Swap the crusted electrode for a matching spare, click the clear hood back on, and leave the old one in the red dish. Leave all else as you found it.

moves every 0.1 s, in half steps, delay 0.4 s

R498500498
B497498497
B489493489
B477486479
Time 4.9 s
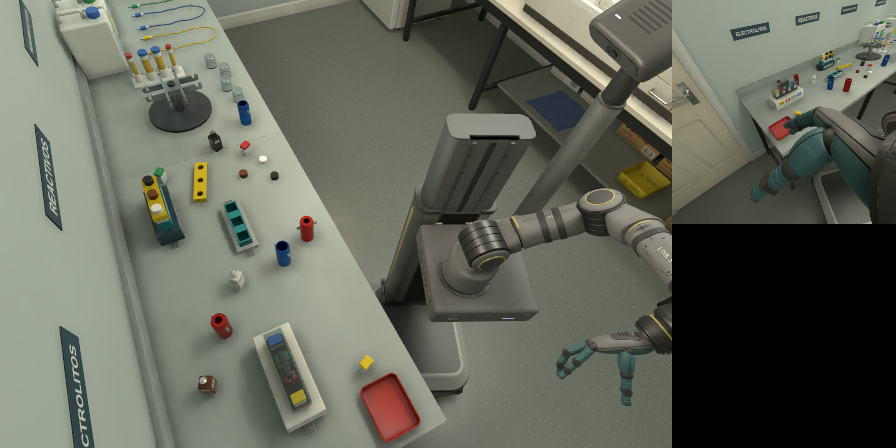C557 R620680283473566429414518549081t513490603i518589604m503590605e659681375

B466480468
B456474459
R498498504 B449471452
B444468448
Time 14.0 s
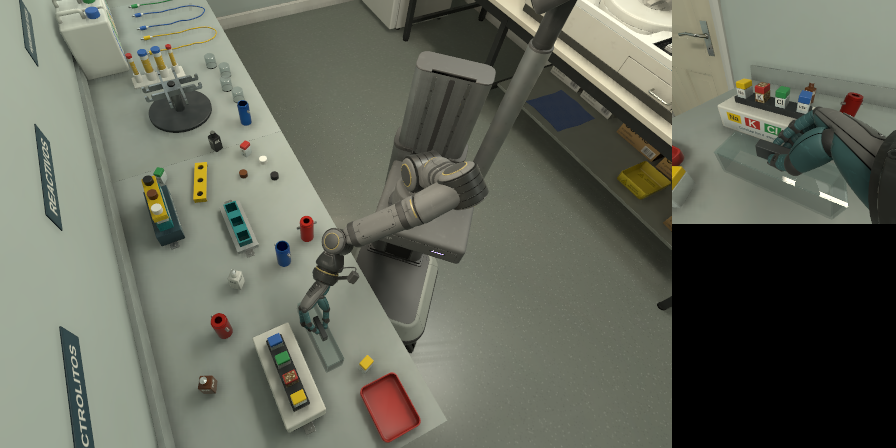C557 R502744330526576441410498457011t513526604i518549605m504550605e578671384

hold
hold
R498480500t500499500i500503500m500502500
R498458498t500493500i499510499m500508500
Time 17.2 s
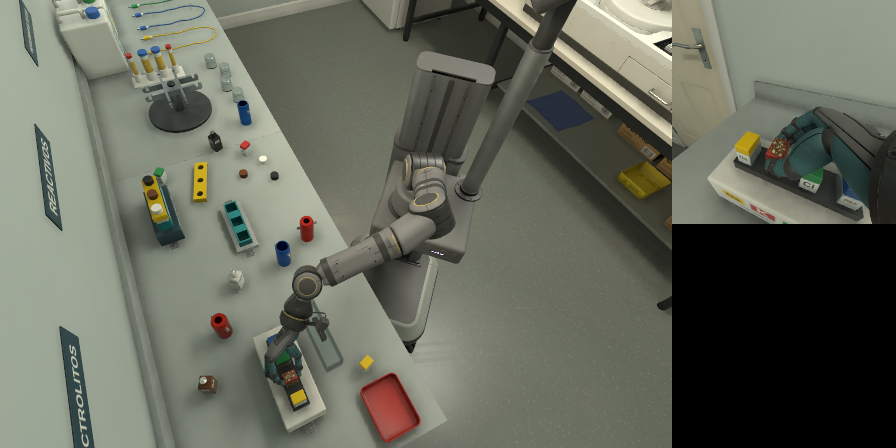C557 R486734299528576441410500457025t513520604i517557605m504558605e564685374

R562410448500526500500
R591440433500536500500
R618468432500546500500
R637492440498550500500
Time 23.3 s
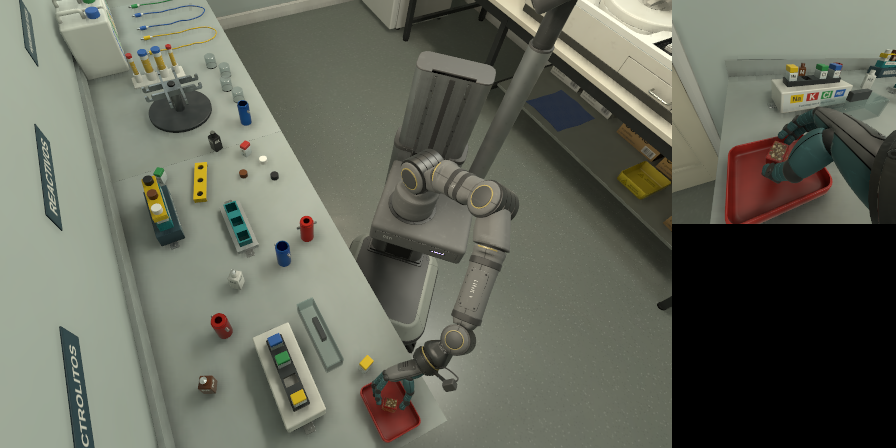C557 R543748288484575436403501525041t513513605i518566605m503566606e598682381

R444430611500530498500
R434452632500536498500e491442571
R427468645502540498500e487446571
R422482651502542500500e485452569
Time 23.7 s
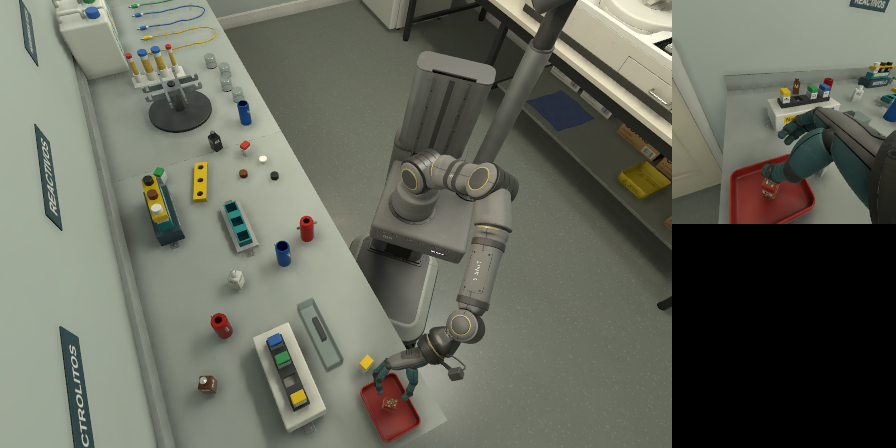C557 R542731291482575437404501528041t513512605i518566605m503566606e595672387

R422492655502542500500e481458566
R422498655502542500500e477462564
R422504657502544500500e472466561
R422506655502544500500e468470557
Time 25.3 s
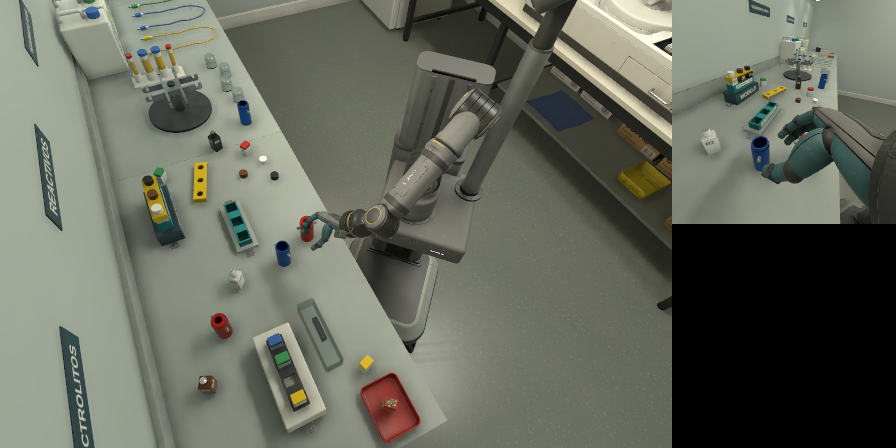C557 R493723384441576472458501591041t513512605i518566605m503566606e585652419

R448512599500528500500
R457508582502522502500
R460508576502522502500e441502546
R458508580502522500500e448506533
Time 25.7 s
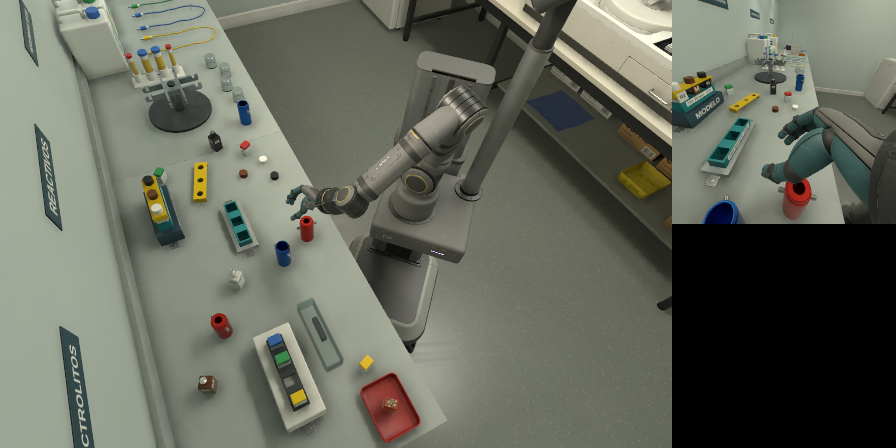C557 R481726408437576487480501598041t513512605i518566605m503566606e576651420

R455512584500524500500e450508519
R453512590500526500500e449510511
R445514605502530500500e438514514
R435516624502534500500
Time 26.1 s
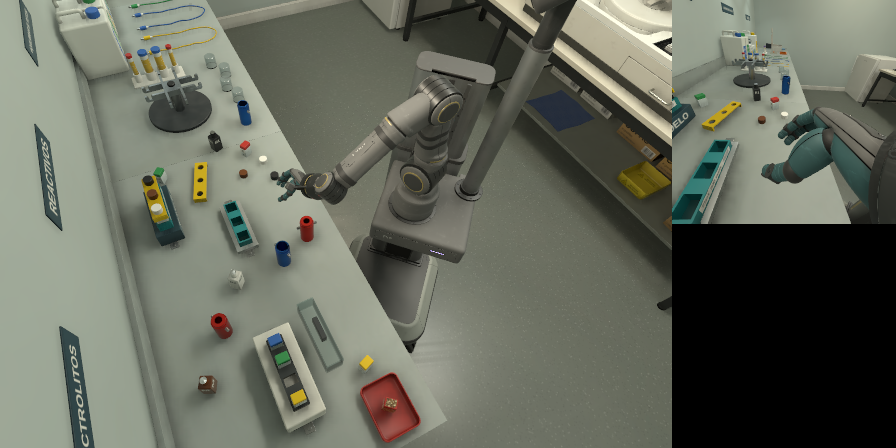C557 R473727424435576496495501600041t513512605i518566605m503566606e565650428

R427520641502538500500
R422520649500540500500
R422522651500542500500
R422524651502542500500
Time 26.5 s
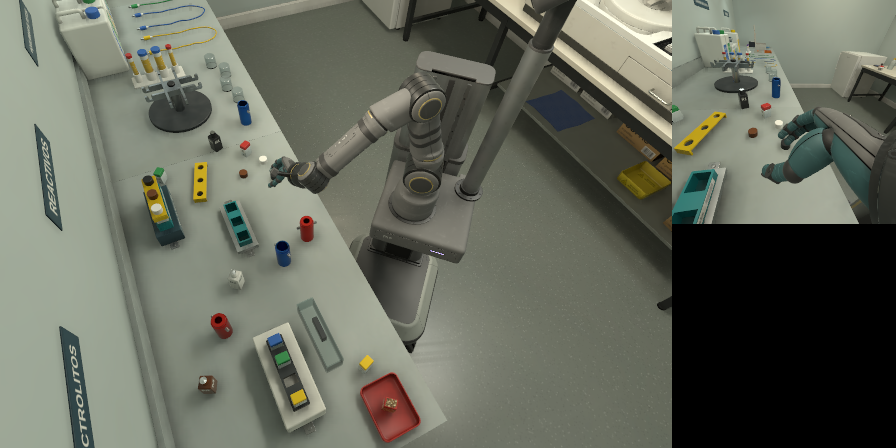C557 R465729438436576504508501600041t513512605i518566605m503566606e556652431

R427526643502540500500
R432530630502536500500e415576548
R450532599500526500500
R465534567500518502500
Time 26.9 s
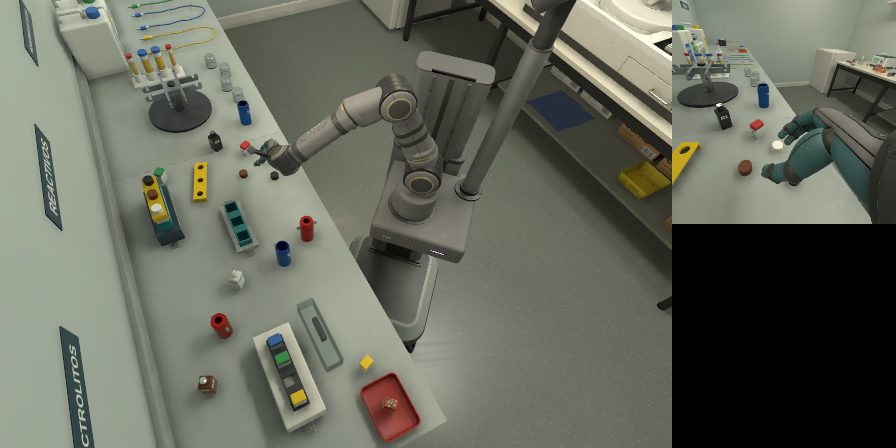C557 R453732461439577518529501596041t513512605i518566605m503566606e542657436

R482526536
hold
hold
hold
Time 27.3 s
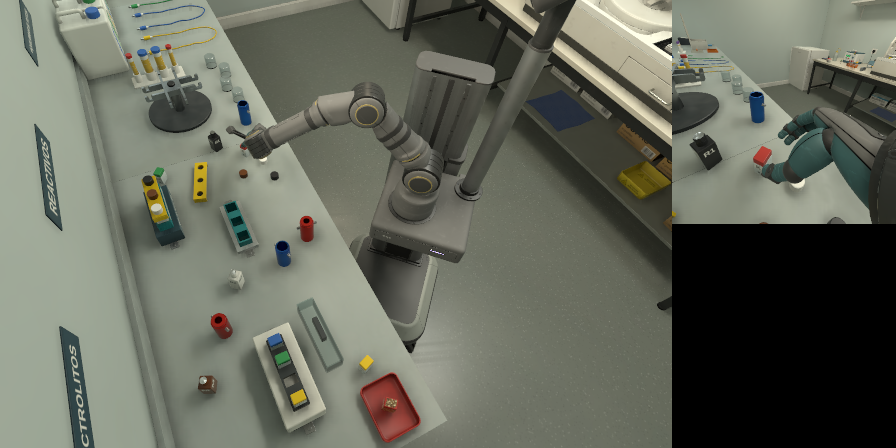C557 R442737482444577531548500588041t513512605i518566605m503566606e528668443

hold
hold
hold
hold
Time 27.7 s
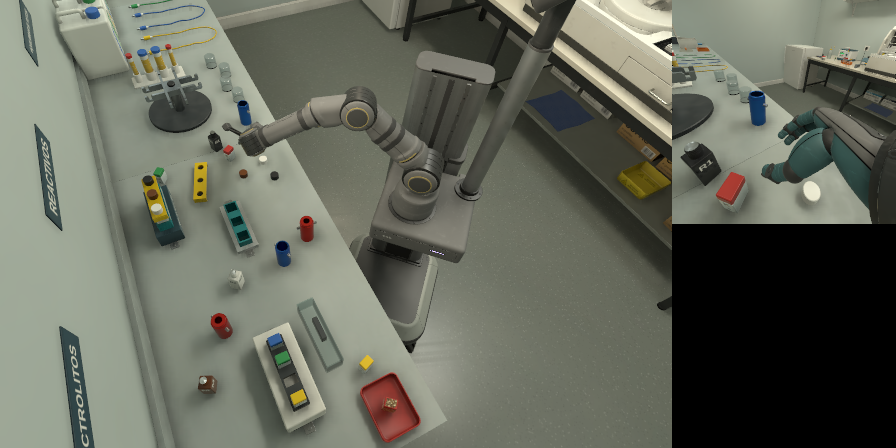C557 R440740487445577533551500586041t513512605i518566605m503566606e524673445

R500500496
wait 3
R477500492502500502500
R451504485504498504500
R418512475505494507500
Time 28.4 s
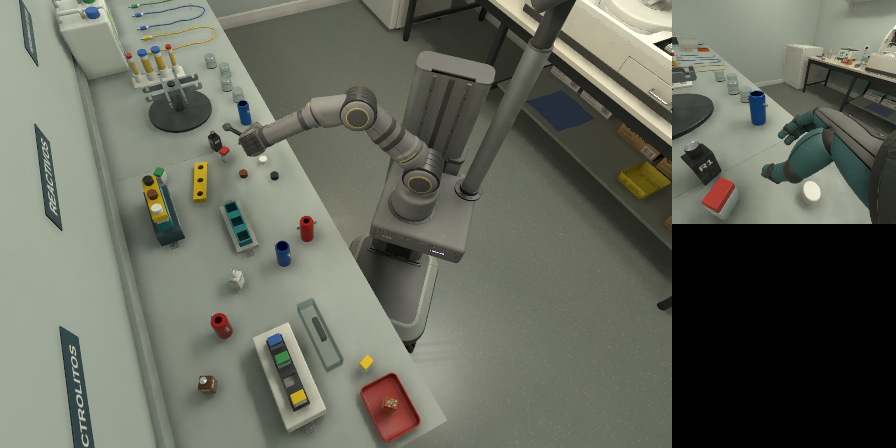C557 R440741487445577533551500586041t513512605i518566605m503566606e524672445

R400524472505494509500
R410538475505494509500
R436548479t500504500i500497500m500497500
R465550488504496504500t500506500i500495500m500494500
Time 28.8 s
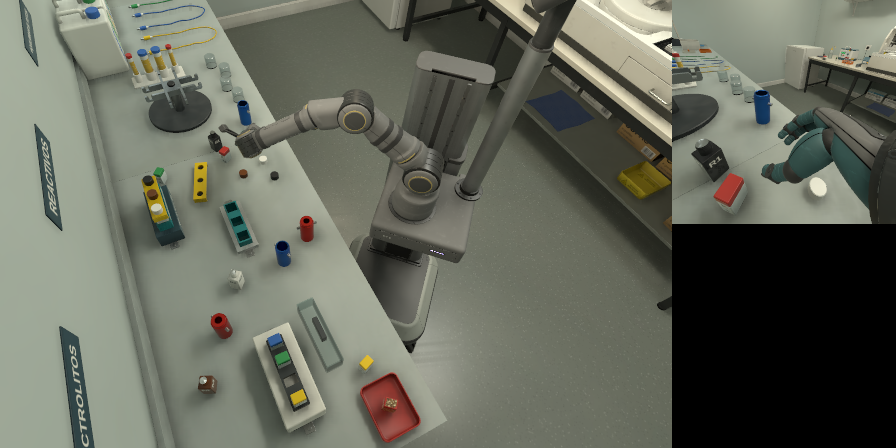C557 R435741486444576533551500586041t513512605i518566605m503566606e523674445

R484544494i500495500
R494530497t500505500i500495500m500494500
Rt500504500i500494500m500494500
Rt500504500i500494500m500494500
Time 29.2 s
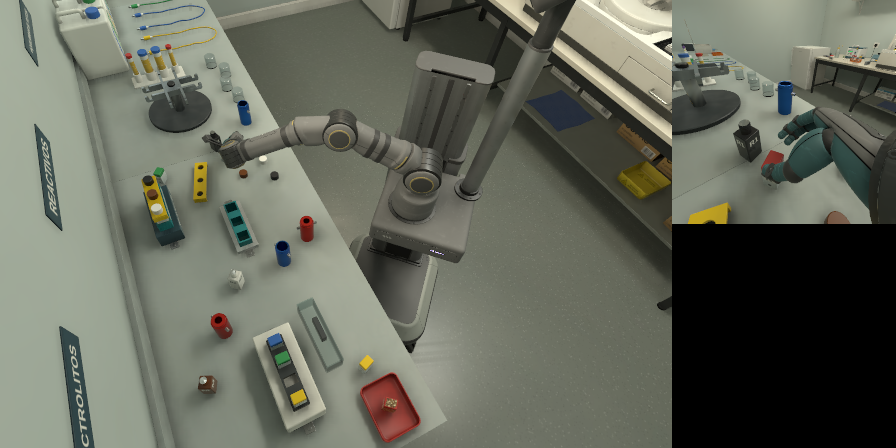C557 R422747482440573533549500587039t513514605i518565605m503565606e514688442

R502502498t500499500i500494500m500499500
Rt500504499i500498499m500498499
Rt500511497i500495498m500497498
Rt501518496i500493498m500495498
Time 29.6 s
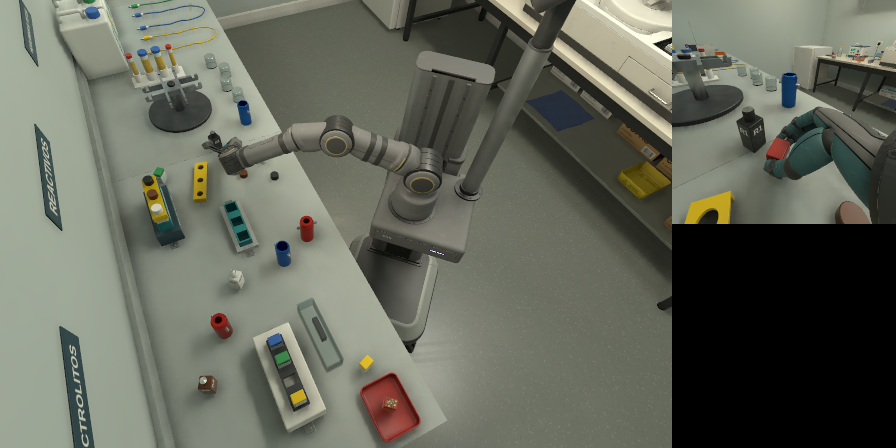C557 R421752482439572533548500588028t513518605i518559606m503559606e512692441

Ri500492498
Ri499491497
R500496500t500515496m500494498
R500480500
R499462494500498500500i500491498
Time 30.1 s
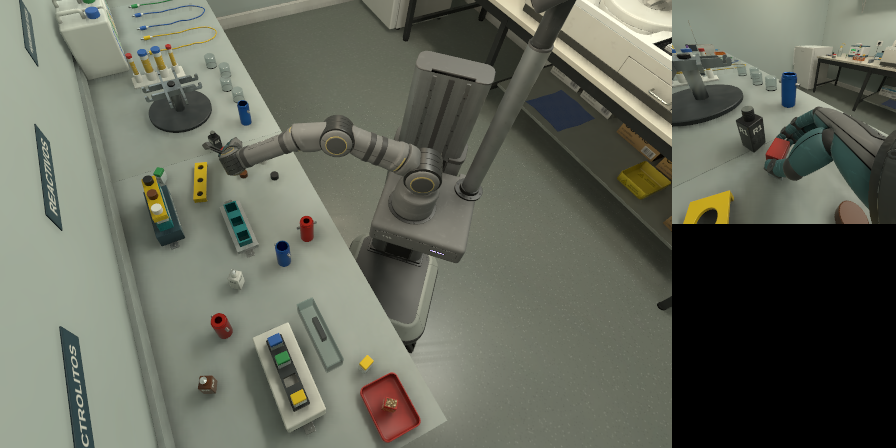C557 R421752482439572533548500588026t513519604i518557605m503557605e512692441

R497442468500488500500e520458500
R497432433500474500500
R496428397500458500500
R497430369500448500500
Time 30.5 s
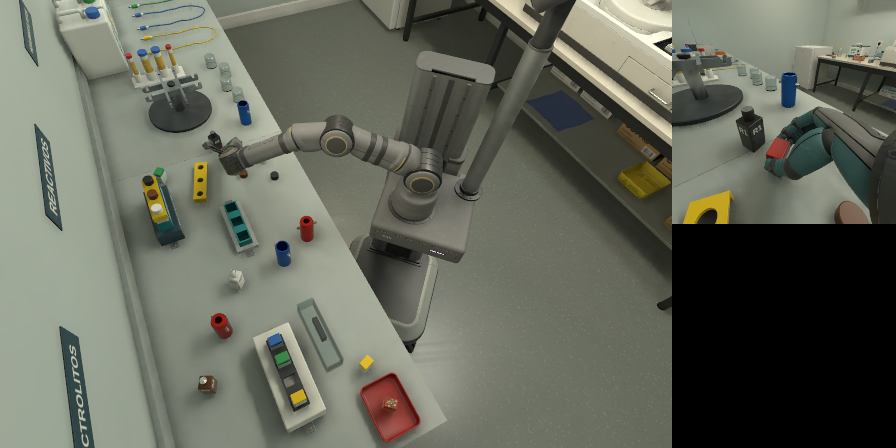C557 R421751482439572533548500588025t513520604i517557605m503558605e512692441

R499436351500440500500
R502442341500438500500e553428475
R507446338500438500500e552436479
R511452336500438500500e550446481
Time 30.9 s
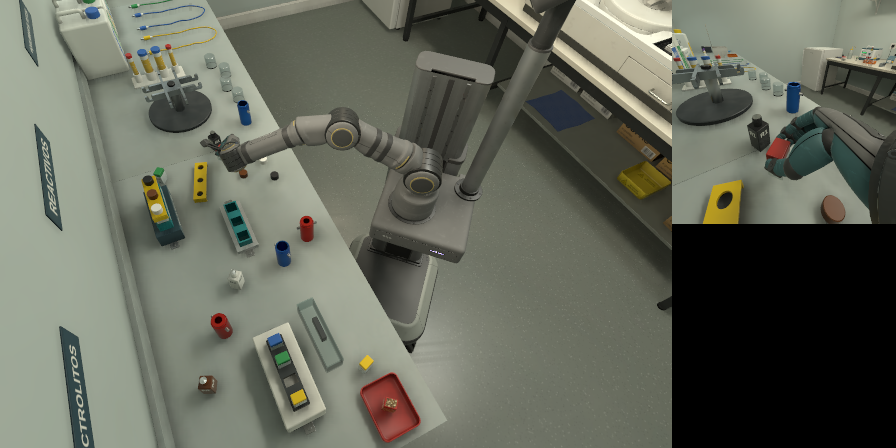C557 R420742474436572526538500593025t513520604i518557605m503558605e516683440

R515456337500438500500e546452481
R519460335500438500500e544460480
R523462335500438500500
R527464336500438500500
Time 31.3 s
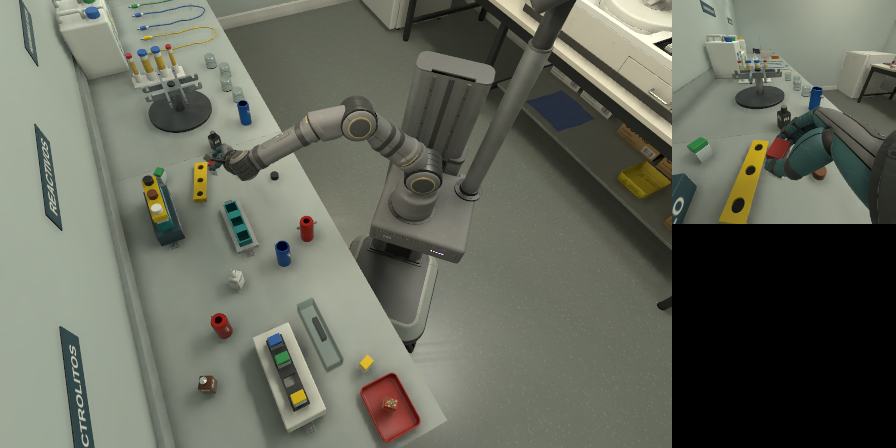C557 R420732449431572504506500600025t513520604i518557605m503558605e524671436

R533466337500438500500
R537468337500440500500
R541470339500440500500
R545472338500440500500e519488490
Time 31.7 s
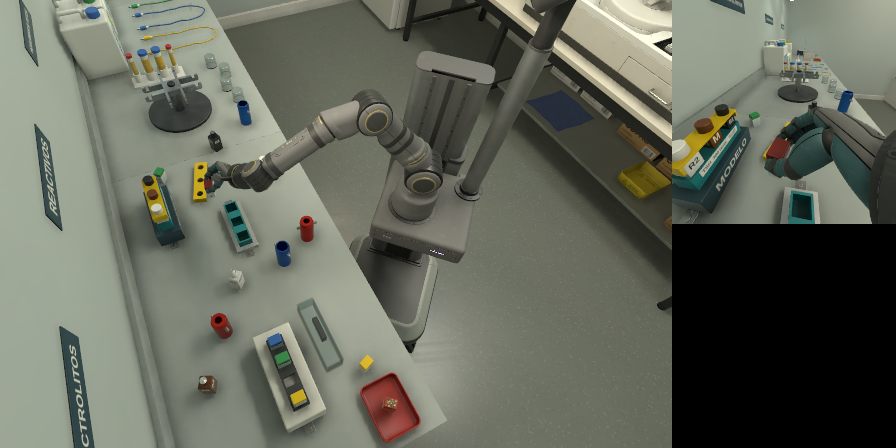C557 R423726422433572481472500596025t513520604i518557605m503558605e531664432

R551474340500440500500e513492493
R555476341500440500500
R561478341500440500500
R564480344498440500500
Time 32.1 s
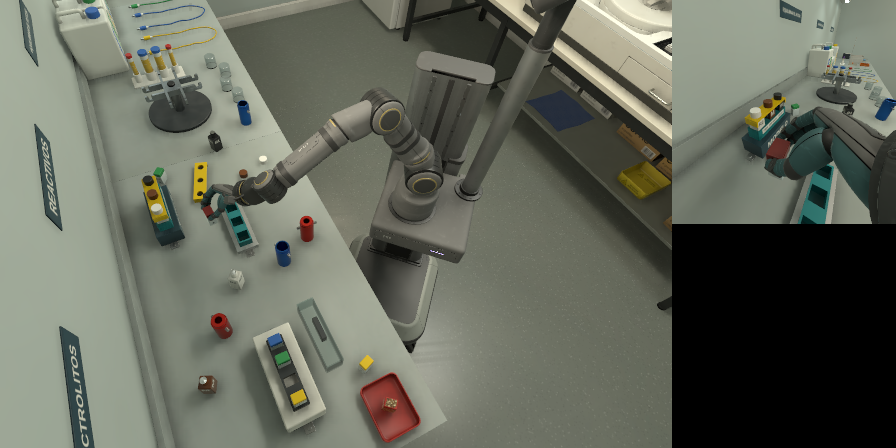C557 R429721396443572460442499581025t513520604i518557605m503558605e537660429

R568484344498438500500
R572486347498438500500
R578488349500438500500e475518491
R582490352500438500500e467524493
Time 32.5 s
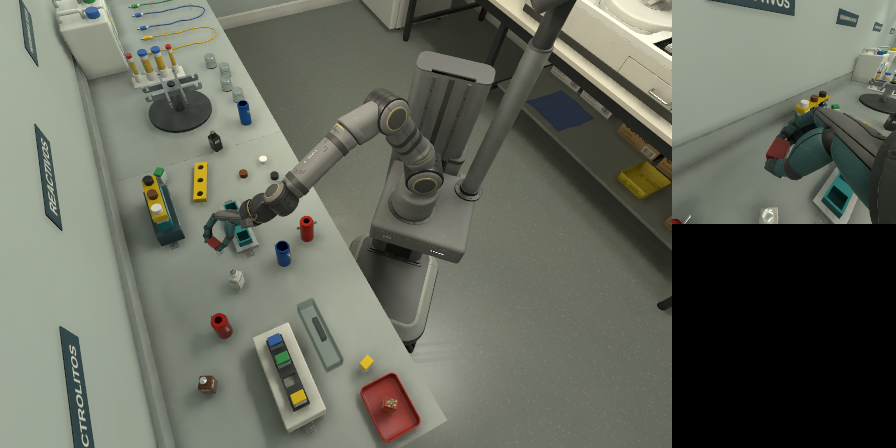C557 R438717370459572444419499558025t513520604i518557605m503558605e538659428

R587494354500438500500e459532492
R591500357498438500500e451540485
R595508359498438500500e446550480
R596516363498438500500
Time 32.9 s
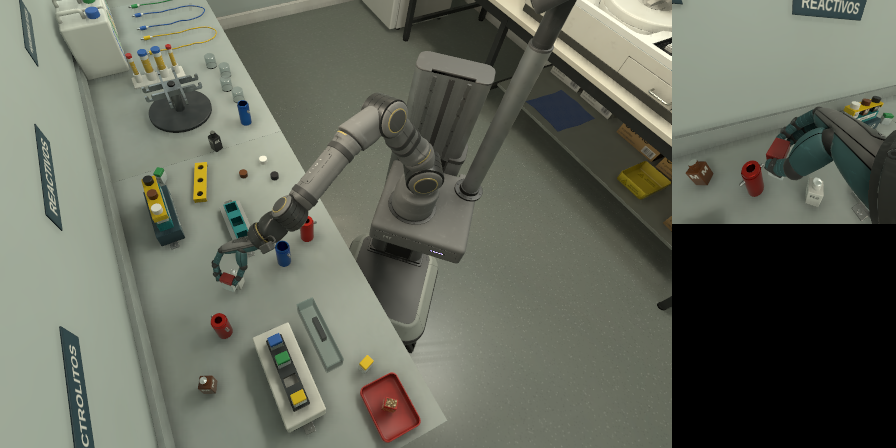C557 R450714345480572434404499528025t513520604i518557605m503558605e537661426

R598528371498438500500
R594542383498442500500
R578558409498454500500
R557570435500466502500
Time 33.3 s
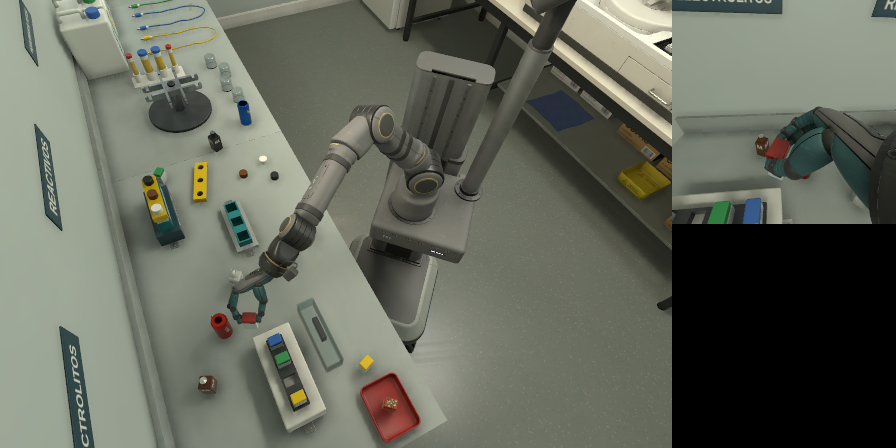C557 R466714322504572431400499494025t513520604i518557605m503558605e530666423

R532568463
R516560484500490500500
R505538494
R502522500
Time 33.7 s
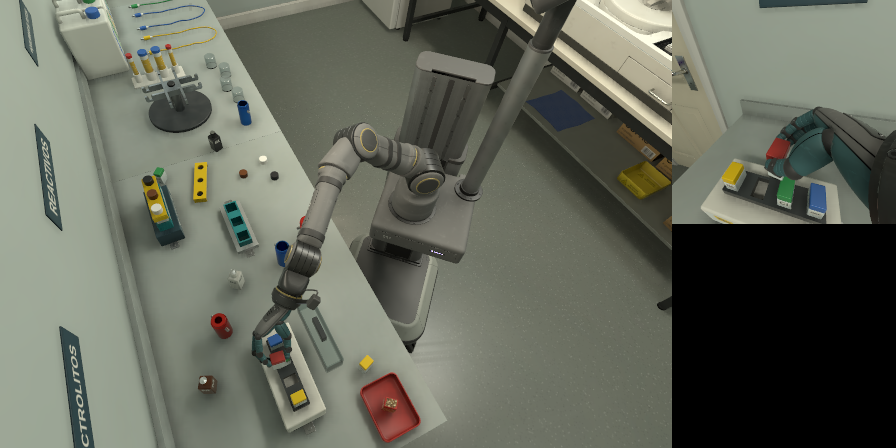C557 R481720303525572435407499463025t513520604i518557605m503558605e521677417

hold
hold
hold
hold
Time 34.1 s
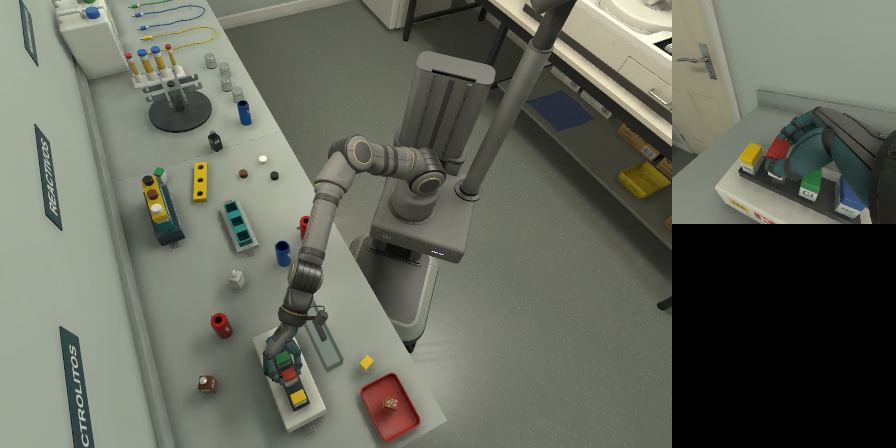C557 R486730298530572437411499455025t513520604i518557605m503558605e519682414

hold
hold
R498498502
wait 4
R502500498503500506500e504494496
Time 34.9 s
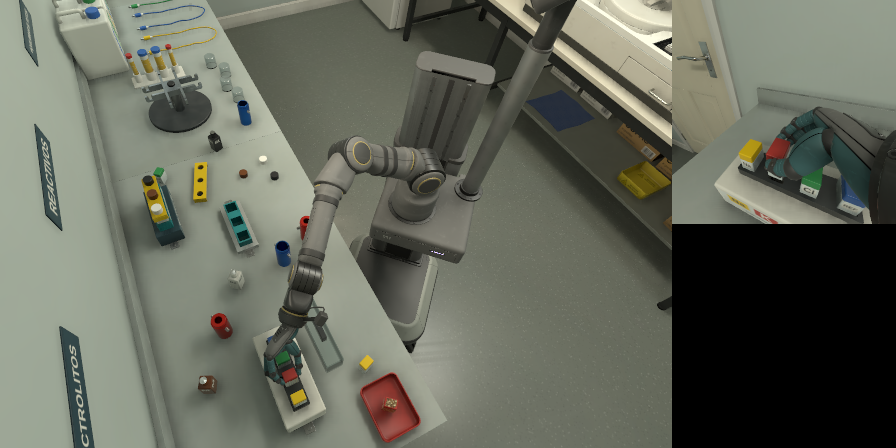C557 R486731299531572437411499455025t513520604i518557605m503558605e519682414

R506500497510500519500e518480484
R509502493513500526500
R509504495513500526500
R507506495510500519500
R504506498
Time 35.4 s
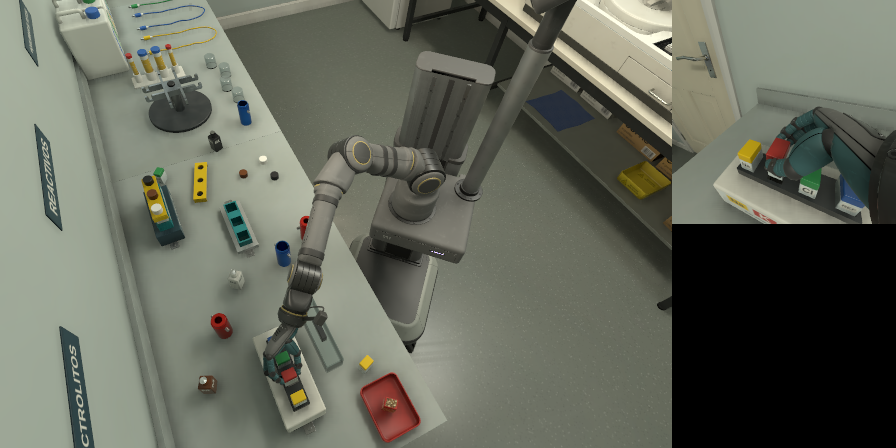C557 R485731299530572438411499455025t513520604i518557605m503558605e519682414

R504506498
R506504499500500500500
R504506498498500496500
R500508502495500487500
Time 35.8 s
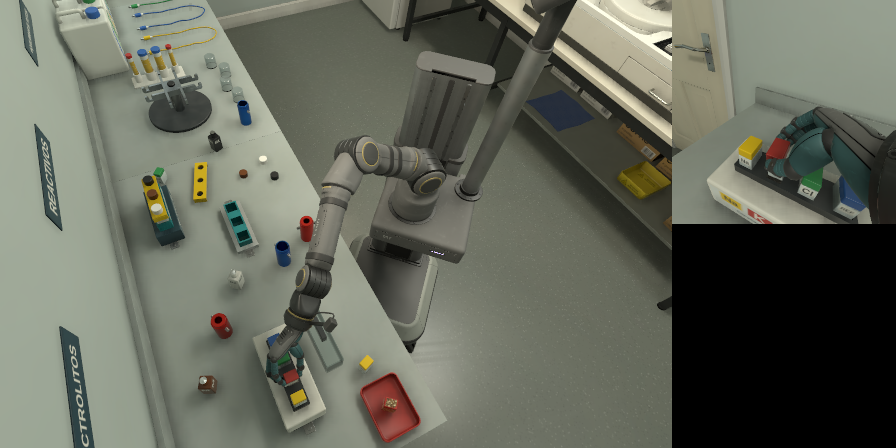C557 R487732298521579443411490455025t513520604i518557605m503558605e523678410

R494510503492500483500
R489512505490500481500
R489512505490500481500
R489512505492500483500
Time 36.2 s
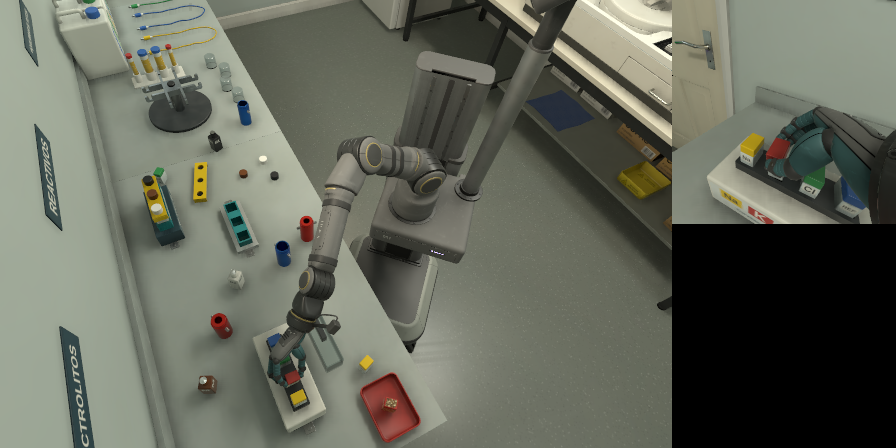C557 R487733298519580443412489455025t513520604i518557605m503558605e524677409

R494512503
R496512502
hold
hold
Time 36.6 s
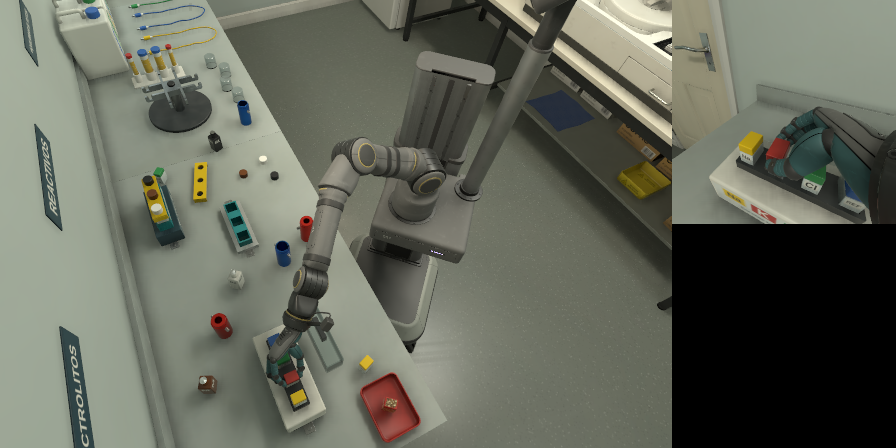C557 R486735298527575440411496455025t513520604i518557605m503558605e521681412

hold
Rt500511498i499493499m501496499
Rt500503500i500498500m500499500
Rt500499500i500501500m500501500
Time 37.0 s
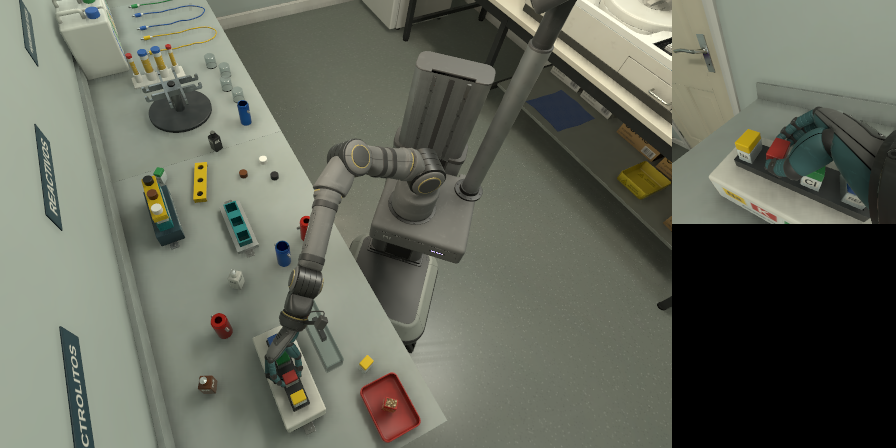C557 R486736299530572438411499455025t513520604i518557605m503558605e519683413

Rt500499500i500501500m500501500
Rt500498500i500502500m500502500
Rt500498500i500503500m500503500
Rt500497500i500504500m500503500
Ri500502500m500503500
Rt500499500i500501500
Ri500501500
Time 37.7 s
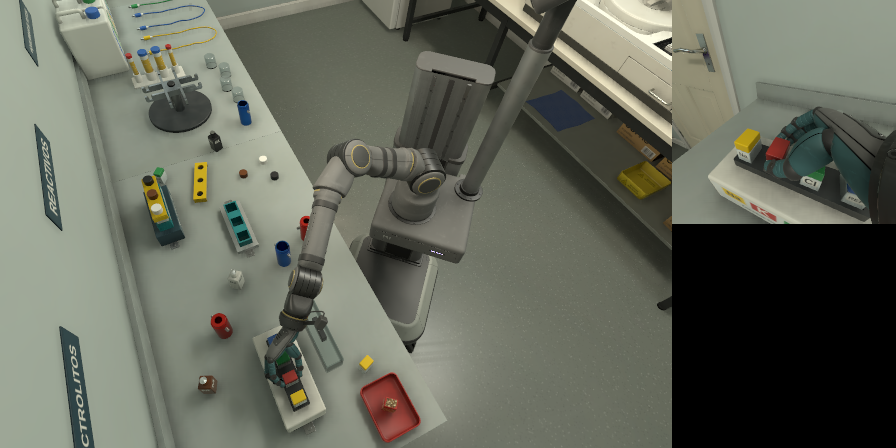C557 R486736299530573438411499455030t513517605i518560606m503560606e518684413

R500494500t500498500i500503500m500503500
R500478500
R502460502
R505448511
R512444523502500500500t500505500i500496500m500496500
